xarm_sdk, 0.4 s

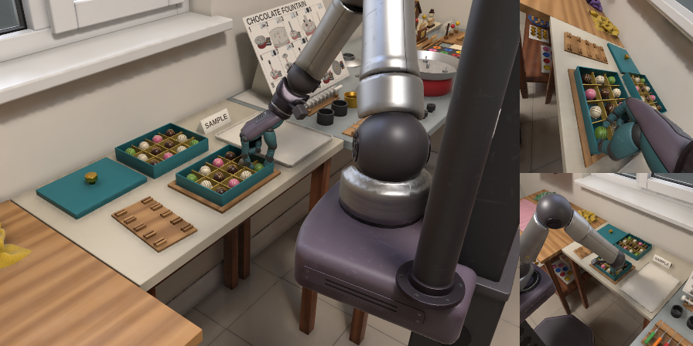R 423 -221 793, -4 -3 -100, 80 60 -5, 11, tips 15 29 125, 15 65 126, 6 44 67, -10 41 60, -21 41 54. Camera -114 718 1430, 42 -74 -52, -86 -50 2
arm.set_servo_cartesian([423.2, -221.4, 793.0, -176.9, -0.1, 127.2])
arm.set_gripper_position(95)
arm.move_thumb(15.2, 28.6, 124.8)
arm.move_index(15.3, 64.9, 125.9)
arm.move_middle(6.2, 43.8, 66.8)
arm.move_ring(-9.6, 41.1, 59.7)
arm.move_little(-21.1, 40.8, 54.0)

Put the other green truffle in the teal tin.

arm.set_servo_cartesian([423.3, -222.0, 814.7, -176.9, -0.1, 127.2])
arm.set_gripper_position(121)
arm.move_thumb(15.1, 25.8, 124.7)
arm.move_index(15.5, 65.0, 125.6)
arm.move_middle(6.1, 43.7, 66.6)
arm.move_ring(-9.7, 41.2, 59.5)
arm.move_little(-20.3, 40.0, 54.5)
